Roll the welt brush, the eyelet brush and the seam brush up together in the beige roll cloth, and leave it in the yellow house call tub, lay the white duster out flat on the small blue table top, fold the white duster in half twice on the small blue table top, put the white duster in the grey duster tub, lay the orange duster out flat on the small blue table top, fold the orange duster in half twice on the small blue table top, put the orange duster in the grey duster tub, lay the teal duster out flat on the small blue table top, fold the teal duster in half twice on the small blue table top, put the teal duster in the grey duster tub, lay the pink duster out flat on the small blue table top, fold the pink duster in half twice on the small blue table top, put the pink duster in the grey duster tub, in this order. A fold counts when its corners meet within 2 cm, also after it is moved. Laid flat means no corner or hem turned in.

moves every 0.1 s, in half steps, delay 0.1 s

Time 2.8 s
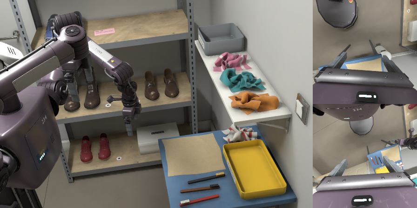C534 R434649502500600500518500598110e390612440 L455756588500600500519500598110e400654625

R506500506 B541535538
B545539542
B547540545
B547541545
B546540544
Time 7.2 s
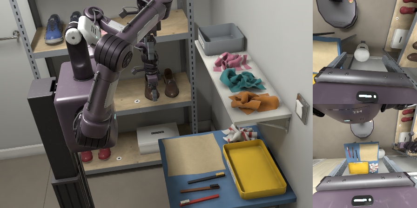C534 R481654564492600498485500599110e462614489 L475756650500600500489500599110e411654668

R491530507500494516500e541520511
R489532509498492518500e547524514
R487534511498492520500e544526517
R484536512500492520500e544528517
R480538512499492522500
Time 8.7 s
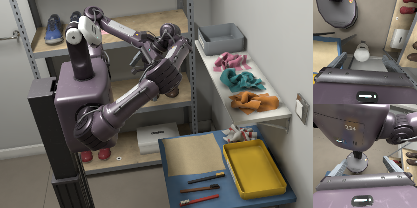C534 R462683575426566487465479591110e497649502 L475756650500600500489500599110e411654668

R453514505505490539500e532590522
R453508503505490541500
R456502501507490543500
R458496501509490545500
R460490499509492545500e510608521
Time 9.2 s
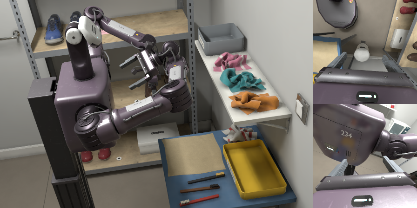C534 R450685577408533482469460586110e503673506 L475756650500600500489500599110e411654668

R464482498507494547500e500610518
R470468496504498553500e493606509
R484442496496504564500e489606493
R510414499485512577500e487606472
R542402505472518583500e483600458
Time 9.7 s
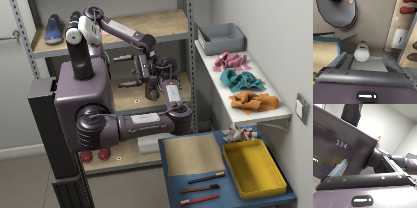C534 R444675578403481482494448585110e502701505 L475756650500600500489500599110e411654668

R567408510464520582500e480588449
R584424518460518580500e476580447
R598446524459518578500e470576446
R606470527459518576500e466572444
R610494527457516573500e462566443
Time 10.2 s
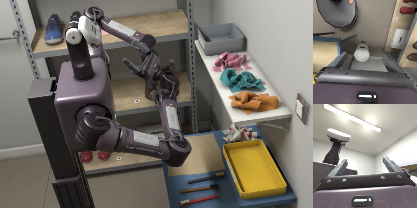C534 R466655583444419515535493593110e495722490 L475756650500600500489500599110e411654668

R612518527455514571500e456560442
R608540525456514569500e452554442
R598564520454514565500e450548444
R589584517454514563500e447544441
R575600511453514561500e444538445
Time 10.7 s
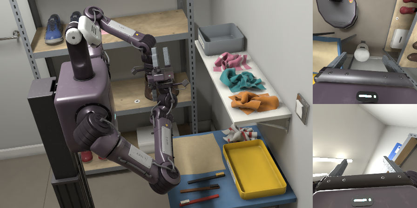C534 R496665590506417556531555578110e482737474 L475756650500600500489500599110e411654668

R560612503453512559500e444532445
R545622493453512555500e444526447
R530630485453512553500e444520449
R517634478454510551500e445514453
R505634474457510553500e448512462
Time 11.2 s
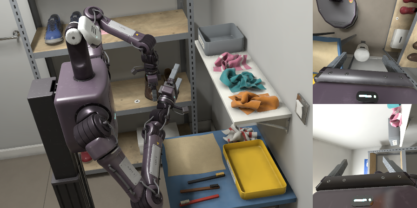C534 R509699589548464580497591542110e466743459 L475756650500600500489500599110e411654668

R499632474463510558500e452512476
R497628477474512565500
R494624483485518575500
R491618487495524580500e467524526
R489610487501530581500e470524531
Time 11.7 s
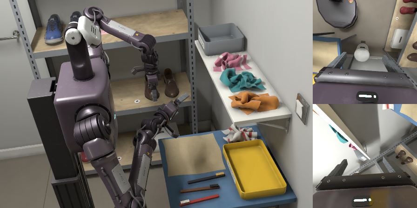C534 R509735584561521576444580523110e454748458 L475756650500600500489500599110e411654668

R490596481503534575500e472522533
R492584469504538569500e472518529
R495572455503542563500e471514521
R499562439499546556500e470510513
R503554424498548550500e469508504
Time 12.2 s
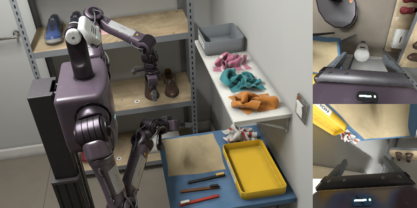C534 R507759575558560556420530551110e445753464 L475756650500600500489500599110e411654668

R504546414497546544500e470504496
R503538410496546538500e473502493
R500532411494544534500e475500493
R496526417494542530500e479500491
R493522421495540526500
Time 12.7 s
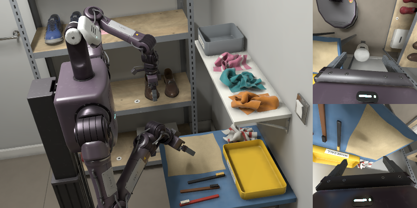C534 R508771552549582529443505582110e437753461 L475756650500600500489500599110e411654668

R488520428493536521500
R487516436494532517500e487498492
R488512444494528515500e482500500
R488510452494524513500e486500500
R491506459495520509500e492498497
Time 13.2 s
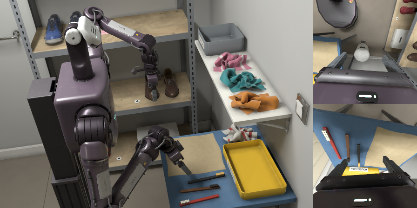C534 R505776534539592511471501596110e432753459 L475756650500600500489500599110e411654668

R492504467497514508500e494500497
R493502477497510506500e496500500
R494502485498508504500e500500502
Re502500502
hold
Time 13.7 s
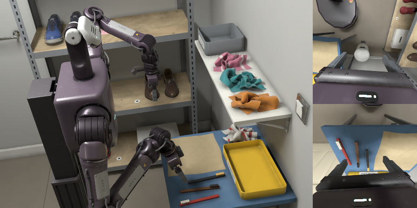C534 R503777528534594504482503598110e431752459 L475756650500600500489500599110e411654668

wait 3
R496498496
hold
hold
R502500500500500502480
R518512504499500508500
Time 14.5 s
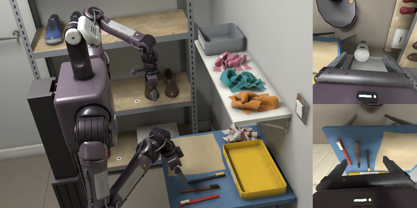C534 R503777528534594504482503598110e430753459 L475756650500600500489500599110e411654668

R531520508499500512500
R523514507501500508500
Re493506525
R498500496500500500477e488504517
R522514503499500508500e508510549
